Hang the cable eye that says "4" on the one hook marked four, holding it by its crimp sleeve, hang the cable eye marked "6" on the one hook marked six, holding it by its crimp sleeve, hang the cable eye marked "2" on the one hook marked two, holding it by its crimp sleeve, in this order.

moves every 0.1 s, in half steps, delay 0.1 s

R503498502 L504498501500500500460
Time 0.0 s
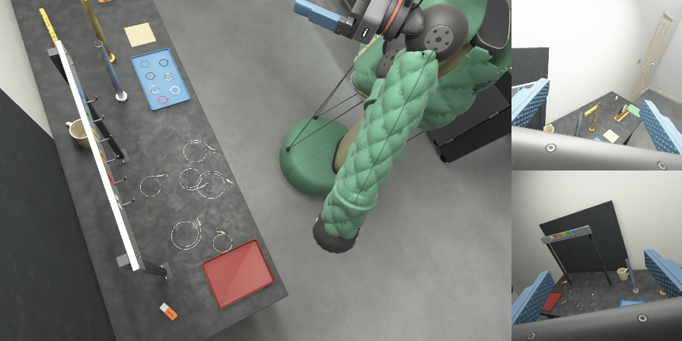C568 R530618535434507425426512566110e599731609 L538592367410507544544501590110e586697283

R503498502 L504510495500500500460
L502532484500500500460
L500560470498500499460
L498584456496500495460
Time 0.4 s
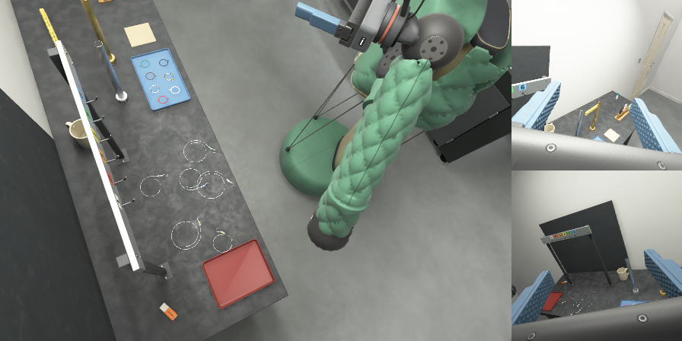C568 R530619535434507425426512566110e599731609 L538599364411507544544501590067e582708287

L495596449495502489474
L498598449495502486500
L499600450492502484500
L502600450489502482500
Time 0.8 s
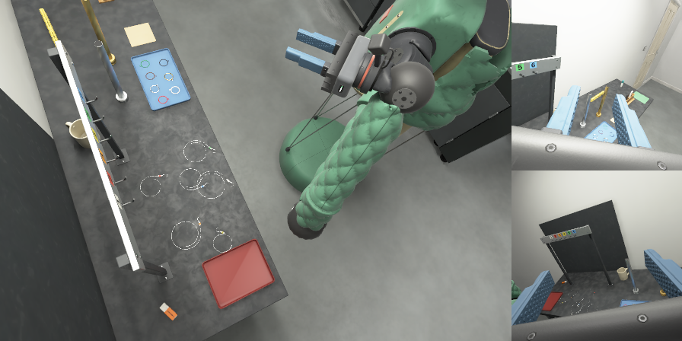C568 R530619535434507425426512566110e599730609 L536620353412516545546500589041e576731298

L499600450488502479500
L499602450489502477500
L498604449489504477500
L498602449488504479500
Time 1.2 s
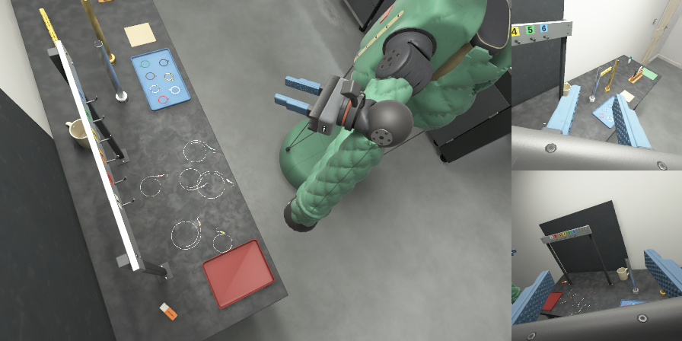C568 R530619535434507425426512566110e599731609 L535642342417532545548500588041e579748305

L497602450488502479500
L499604450488502479500
L499602450488502479500e554564517
L499604450488502479500e576560504
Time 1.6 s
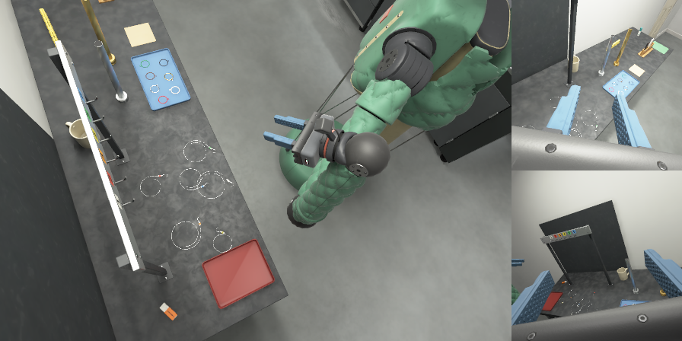C568 R530619535434507425426512566110e599730609 L534664331424547544550500587041e588762310

L499602450488502479500e593550491
L499604450488502479500e597544489
L498604452489502482500e594540494
L499604454490504483500e586538501
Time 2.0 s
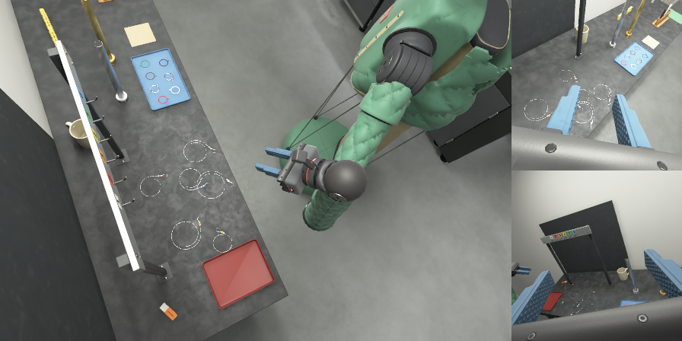C568 R530618535434507425426512566110e599731609 L533687321432561541551500586041e607772309

L496602455491504486500
L496600455492502487500
L496604455494502491500
L496602455496502495500
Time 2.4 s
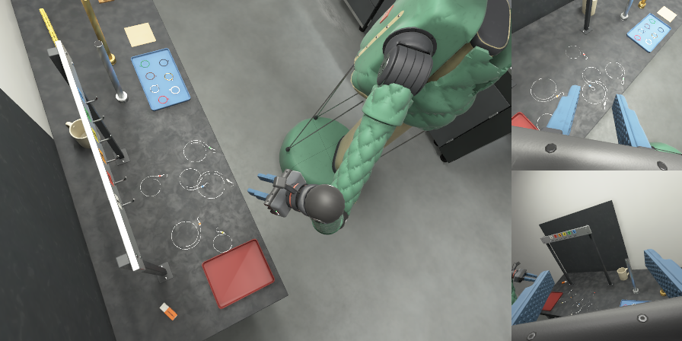C568 R530619535434507425426512566110e599731609 L531708311439569539554500584041e621780312

L496600458498502499500
L494596461498502499500e584520507
L493598462498502499500e620494479
L494598464500504500500e637472462
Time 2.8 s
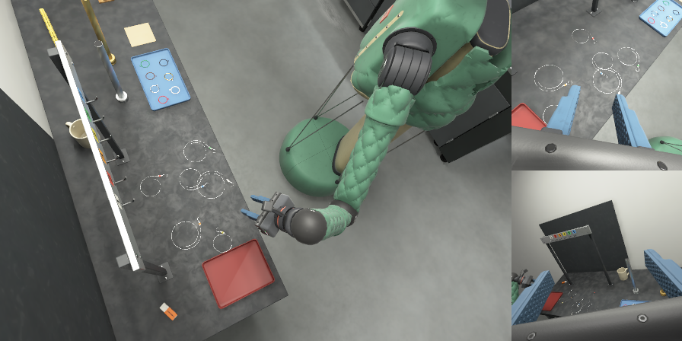C568 R530619535434507425426512566110e599731609 L529730303441570540555500583041e638785314

L494602464e626466464
L492602467499502502500e582482486
L490606470499502502500
L487606473
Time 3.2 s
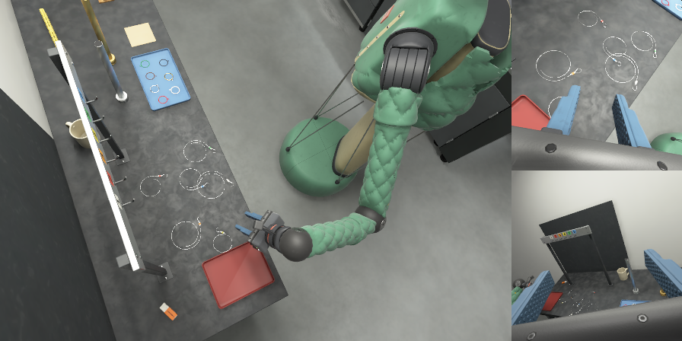C568 R530618535434507425426512566110e599731609 L527749296441570541557500582041e656781310

L488606476500502500500
L487606481e505524526
L488598486e500524527
L489586495e498522526
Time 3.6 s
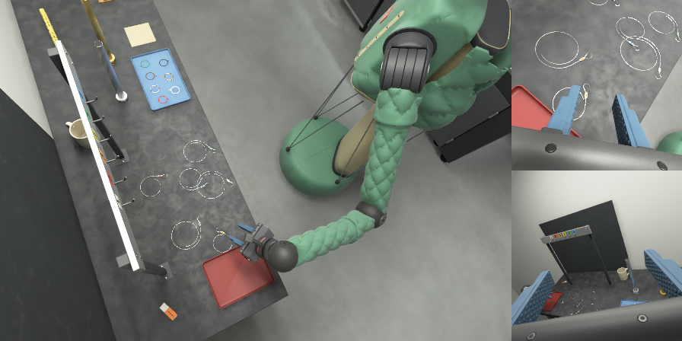C568 R530619535434507425426512566110e599731609 L524774291442570542558500581041e660787317

L491564498e497514518
L493544502e496510512
L496526502e494506508
Le493502502
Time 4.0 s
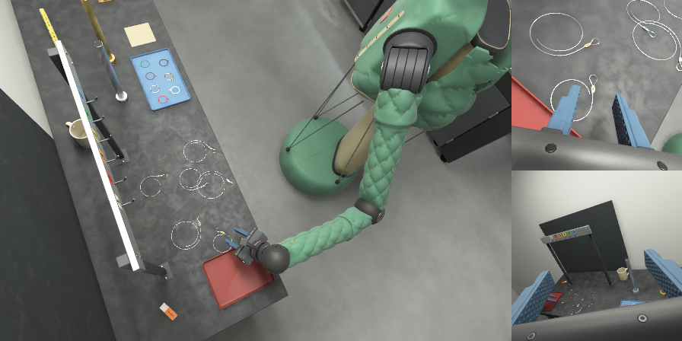C568 R530619535434507425426512566110e599731609 L522785291442570542558500581041e661789320

L502500501
hold
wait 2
L503494502
L504492501
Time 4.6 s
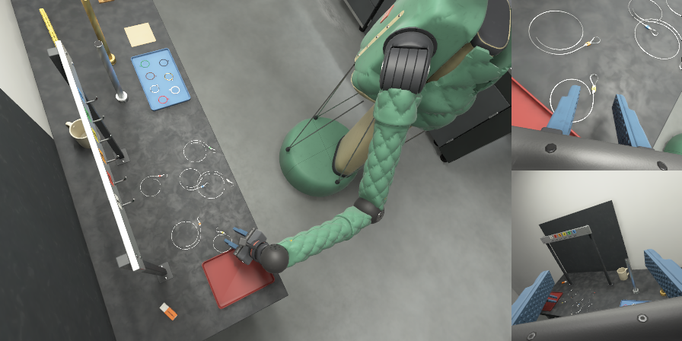C568 R530619535434507425426512566110e599731609 L522786291442570542558500581041e661790320

L504492501
hold
hold
L494504508500498500478
L485514514500494500500
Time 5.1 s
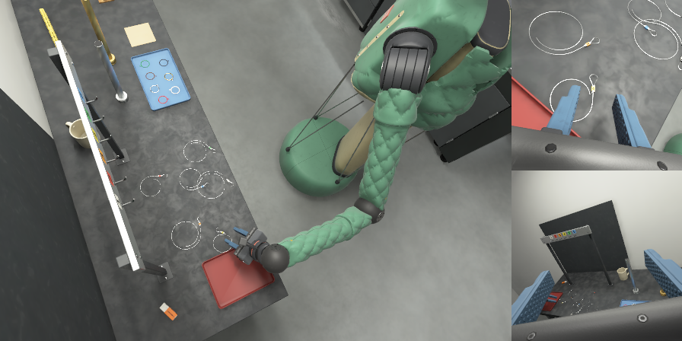C568 R530619535434507425426512566110e599731609 L522785291442570542558500581041e660790320

L478524516500490500500
L475530517500486500500
L477534515500486500500
L481536513499486502500
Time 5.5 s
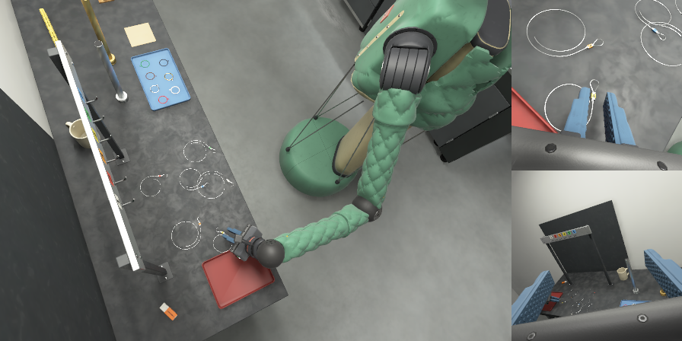C568 R530619535434507425426512566110e599731609 L517791294439570537552500586019e659793324

L487530511499492502500e488518523
L495522506
L498514503
L502508501
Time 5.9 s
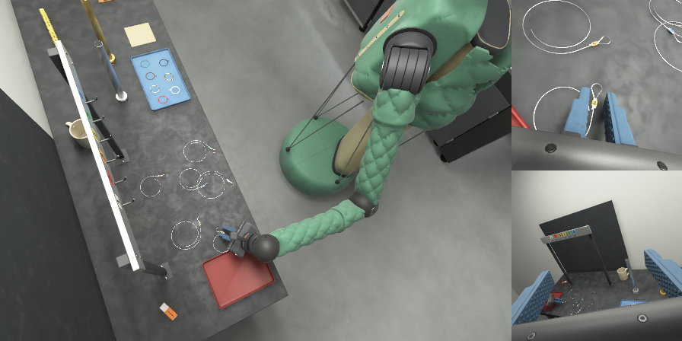C568 R530619535434507425426512566110e599731609 L514798296437570534548500588019e659795328

L502502501
hold
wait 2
L502498501500500500482
hold
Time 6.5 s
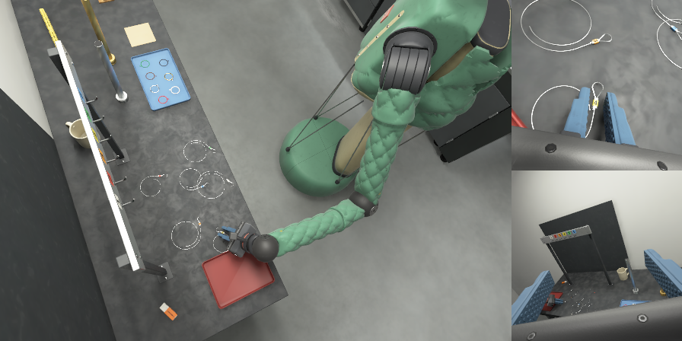C568 R530619535434507425426512566110e599731609 L514798296437570534548500588019e659796328

hold
hold
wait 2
L502488501
L500472503
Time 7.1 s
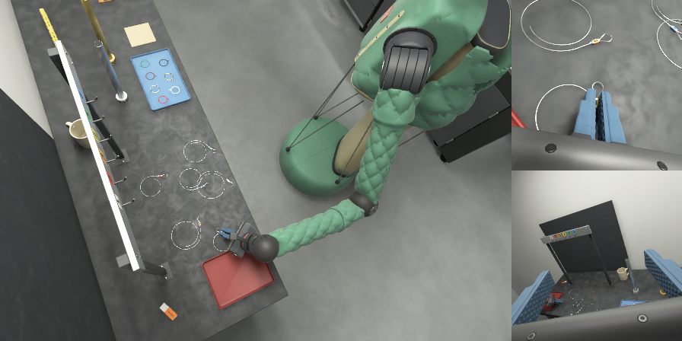C568 R530619535434507425426512566110e599731609 L514798296437570534548500588005e659796328

L501450506
L500430507e483488480
L496408512500498500500e473486475
L493388517500496500500e466480468
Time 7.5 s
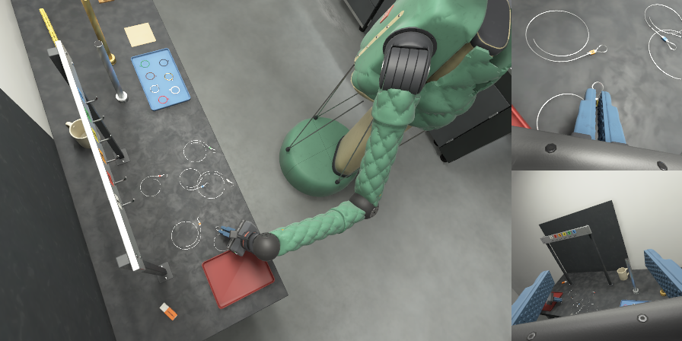C568 R530619535434507425426512566110e599731609 L514788297437570534547500588005e656793324

L487380525499494502500e460478466
L482384531499492502500e455478470
L477388535499490502500e450478471
L474388538497488500500e444476469
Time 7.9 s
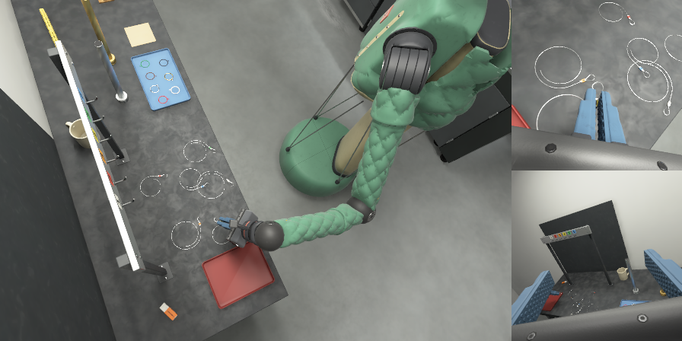C568 R530619535434507425426512566110e599731609 L510765302435570530543501590005e649789318

L470392540497486500500
L466390542496486502500
L465396544498488503500
L462396544498488503500e423460466
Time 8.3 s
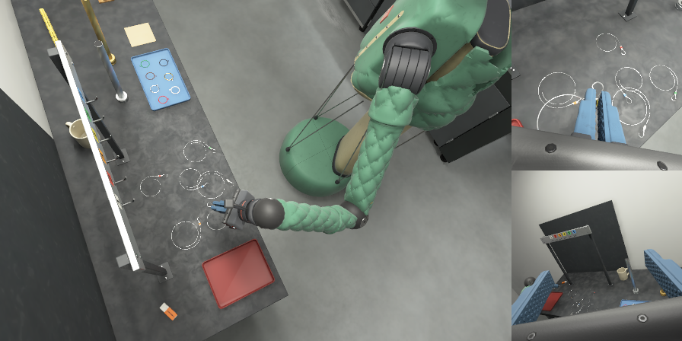C568 R530619535434507425426512566110e599731609 L504746309432570523535503594005e640784313

L458396544498486503500e416454466
L455394544498486506500e415450467
L455396541499486514500e422456478
L452394539501486523500e427464488
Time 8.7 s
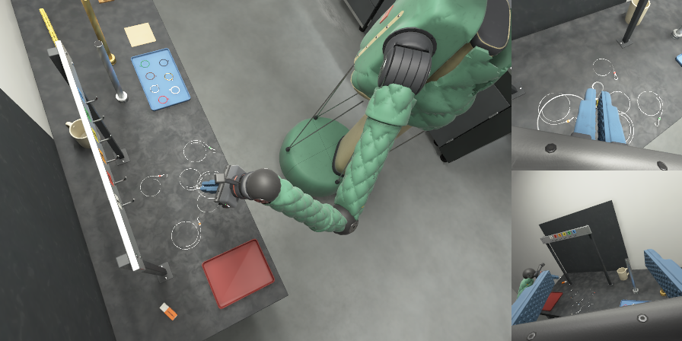C568 R530619535434507425426512566110e599731609 L494722319428568514524506597005e621773305

L447388538501486528500e428468494
L447388535499486532500e428468497
L448390531498486533500e431468499
L445388527498486533500
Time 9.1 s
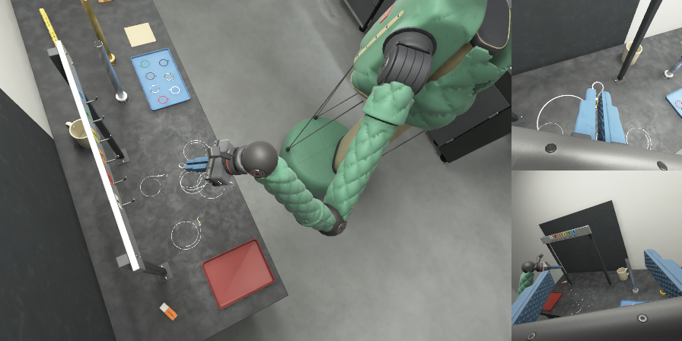C568 R530619535434507425426512566110e599731609 L483701327415553506513509599005e607767304

L445384521497486535500
L445384517495486534500
L448386509495488531500
L449386502496488529500
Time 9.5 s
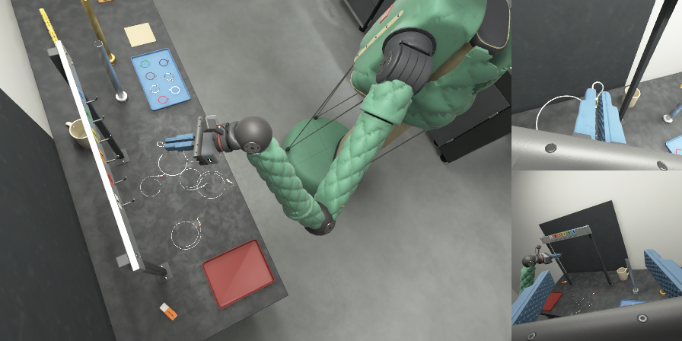C568 R530619535434507425426512566110e599730609 L471678331405532496500513599005e593757303

L458402494496492522500
L468418489498496513500
L481440486498498506500
L491460486
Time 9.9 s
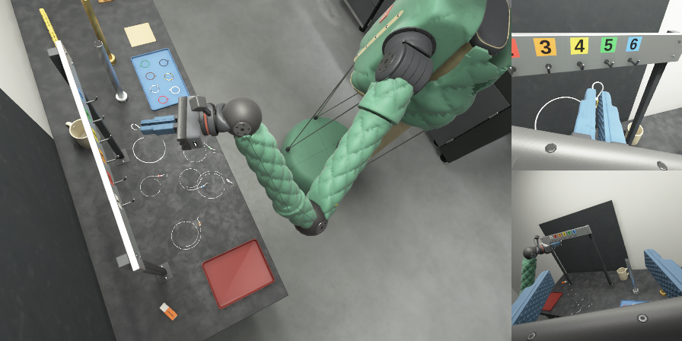C568 R530619535434507425426512566110e599730609 L463661330403520491494514599005e586748301

L496478492
hold
hold
L504496501
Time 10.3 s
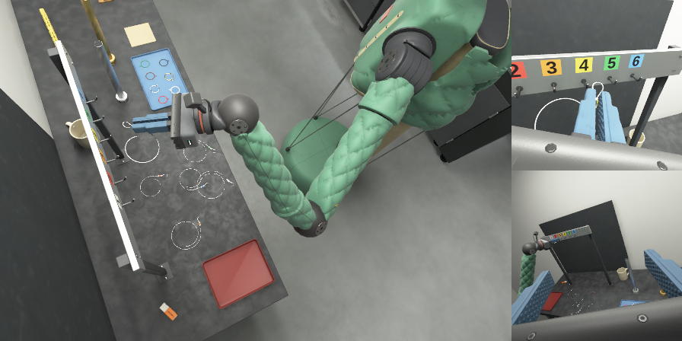C568 R530619535434507425426512566110e599730609 L461656328402519490493515599005e584744299

hold
hold
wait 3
L484502491499502502500
L465508480500502503500
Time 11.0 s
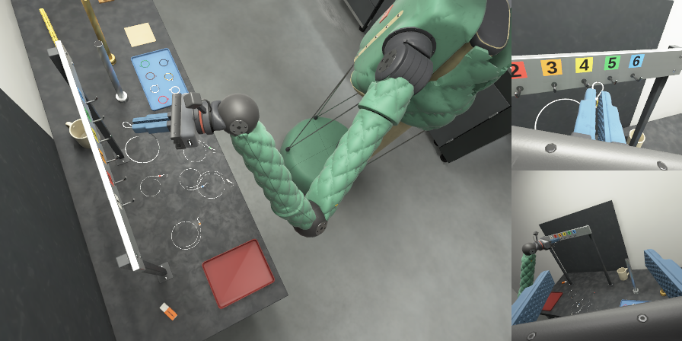C568 R530619535434507425426512566110e599730609 L459657327402519491494515599005e584744300

L465512480500502503500
L478512489499500504500
L489512495498500506500
L492512497498500506500
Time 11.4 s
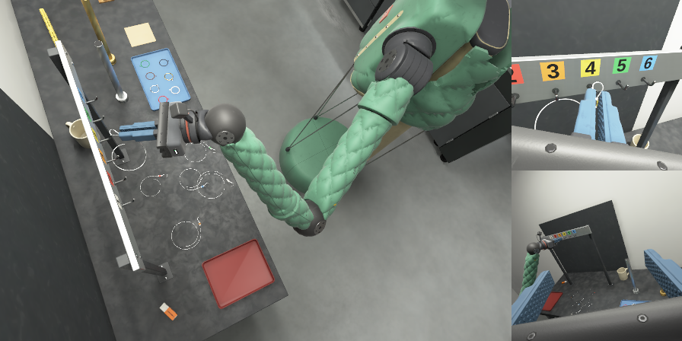C568 R530619535434507425426512566110e599730609 L453660324402517491494515599005e584746301

L495510496497500508500
L497512498496500512500
L495514496494500518500
L494512498493500522500
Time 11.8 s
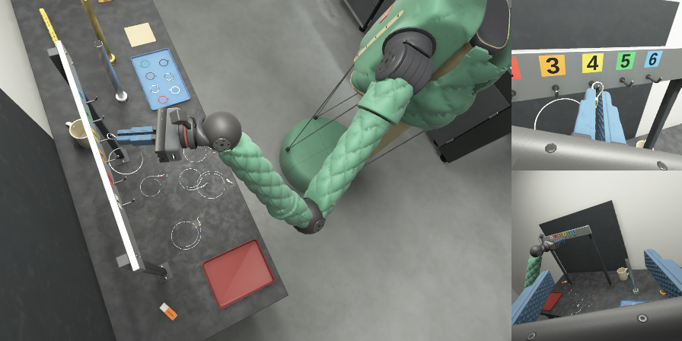C568 R530619535434507425426512566110e599730609 L452663323401508491493517598005e586753304

L492510497493500527500
L492506497491500528500
L495504496491498526500
L497502498493498522500
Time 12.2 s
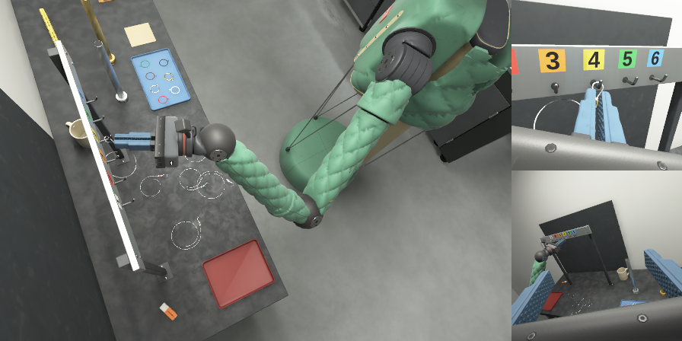C568 R530619535434507425426512566110e599730609 L449665322401492491490520597005e588761309

L500500500497500515500
hold
hold
hold
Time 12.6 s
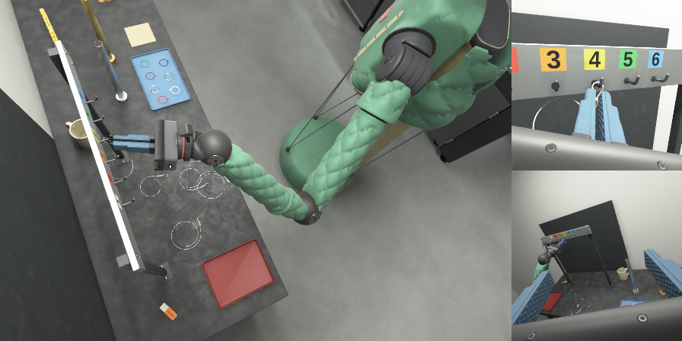C568 R530619535434507425426512566110e599730609 L449666322402483491488521597005e589766313

hold
L502496501500500500528
hold
hold
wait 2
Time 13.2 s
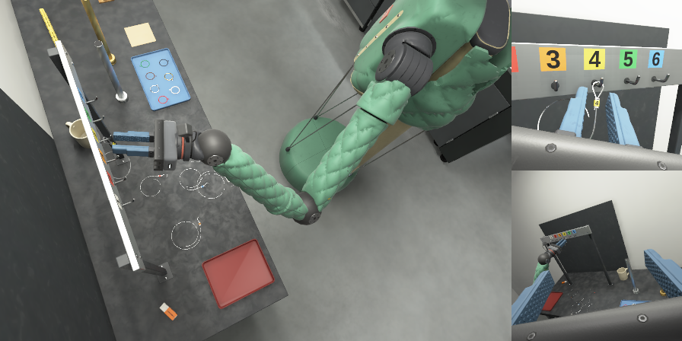C568 R530619535434507425426512566110e599730609 L448666322402483491488521597033e588766313

L506496502
hold
hold
hold
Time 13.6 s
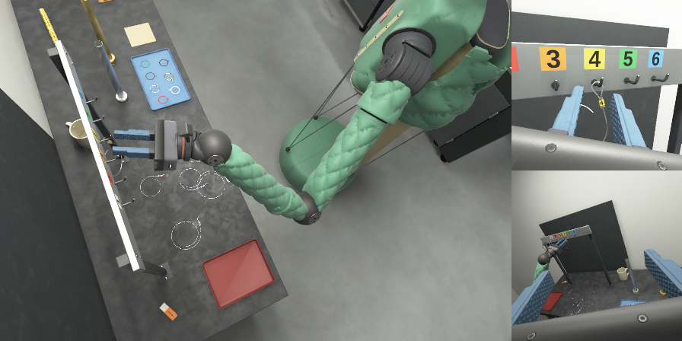C568 R530619535434507425426512566110e599730609 L449666322402483491488521597033e589766313

hold
hold
L502494501
hold
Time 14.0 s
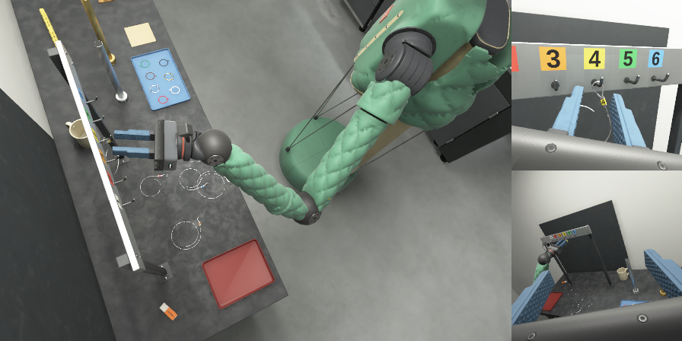C568 R530619535434507425426512566110e599730609 L449666322402483491488521597033e588766313

hold
hold
hold
L515496506500500500507
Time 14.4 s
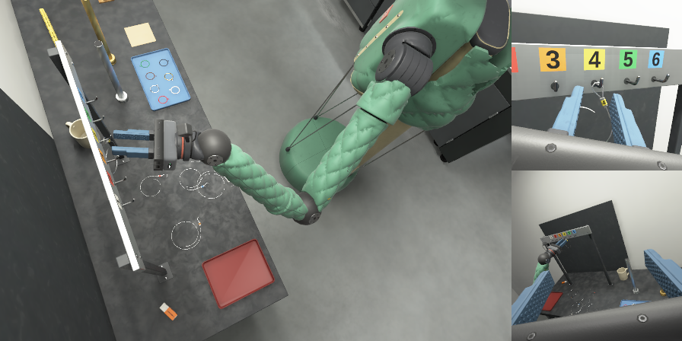C568 R530619535434507425426512566110e599730609 L448666322402483491488521597033e588766313

L528498513
L543502522498500499500
L559510528493498492500e529512494
L576532536478496479500e557494463
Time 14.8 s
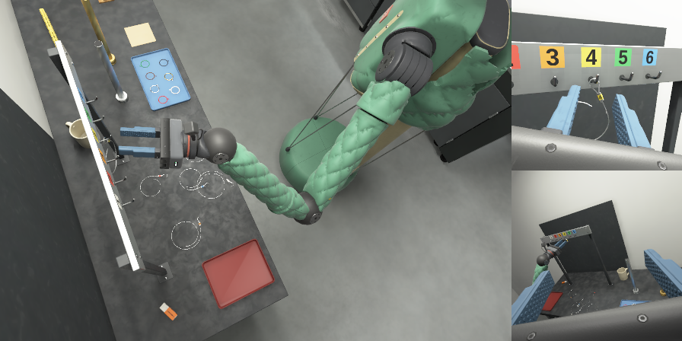C568 R530619535434507425426512566110e599730609 L453667324402484491488521597040e591768314

L582556538463494463500e576468434
L575572533452496450500e578436414
R504496501 L561576525447498444500
L550578519445504440500
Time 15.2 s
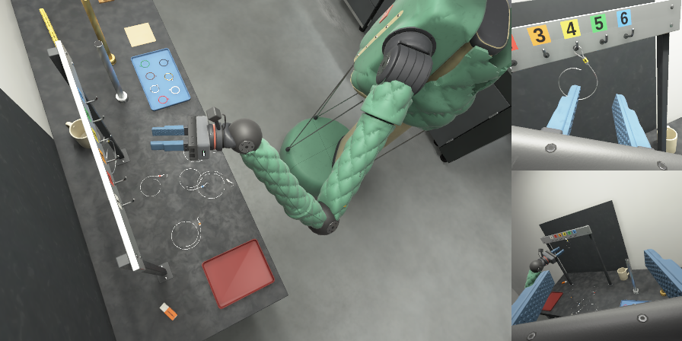C568 R530618535434507425426512566110e599730609 L468677330401504489492546589040e606764302

L547580520446510435500
L547582520449516435500
L549582518451522434500
R505498504 L547582517455528437500
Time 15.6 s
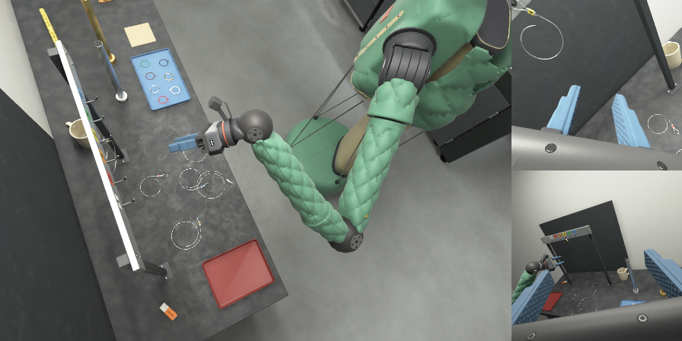C568 R530619535434507425426512566110e599730609 L479697335411544486528575560040e616741285

L547584517457534436500
L548586516463538438500
L550588517465544440500
L549590518465550447500
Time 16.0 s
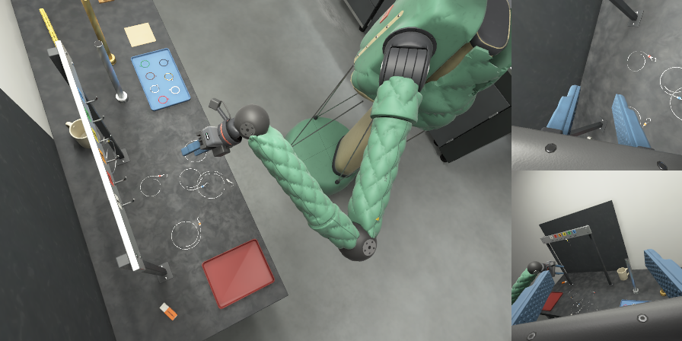C568 R530619535434507425426512566110e599731609 L487713337432572487566569530040e617731280

L549596518463556456500
L547600517461562469500
L544604515459566482500e539494491
L539604514456568492500e547496490
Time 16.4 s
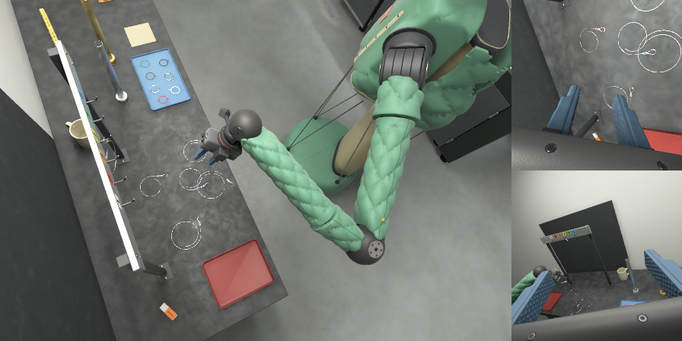C568 R530619535434507425426512566110e599730609 L497736341452587487586545477040e623726277

L535606513451568499500e547492490
L529602511450564501500e537484490
L525604511451562499500e523470489
L521610508452560497500e513468489
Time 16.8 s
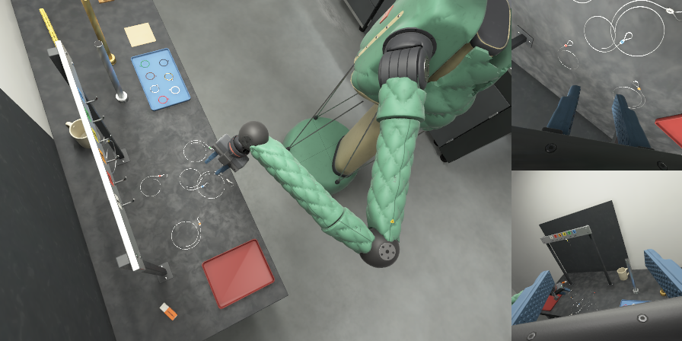C568 R530618535434507425426512566110e599730609 L503758343446582482563526427040e633724275

L516608505455552497500e504496498
L509598502466536500500e493506502
L502580501482518501500e482500501
L499558502493508500500e476492499
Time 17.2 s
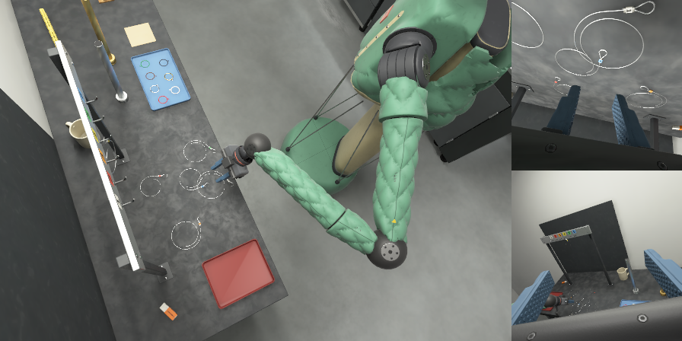C568 R530619535434507425426512566110e599730609 L506780343440577478537502407040e634724275

L498538499e477496501
L500516500e483496500
hold
R504496501
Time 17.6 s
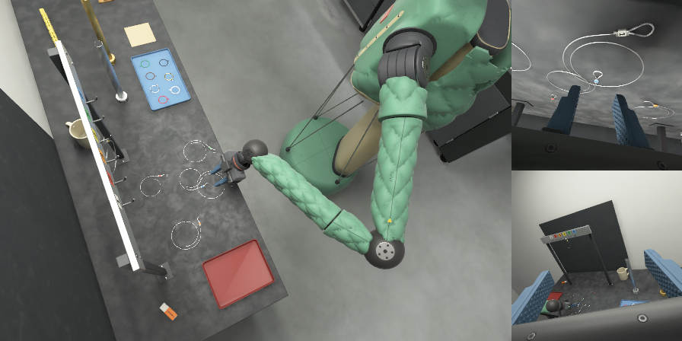C568 R530619535434507425426512566110e599730609 L505788343440576478535500406040e633724275

hold
L500498500500500500478
L489504495500498500500
L477510491500496500500
R503498502 L469514488499494502500
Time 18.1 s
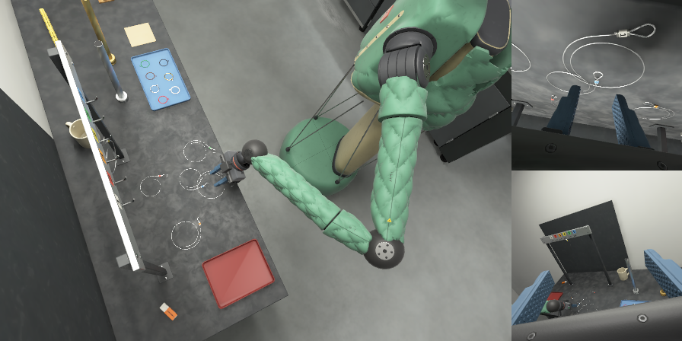C568 R530618535434507425426512566110e599730609 L503789343440577477536500407024e630723275

L466518485499492502500
L466522485502490501500
L468524486502492501500
L478524489500496500500
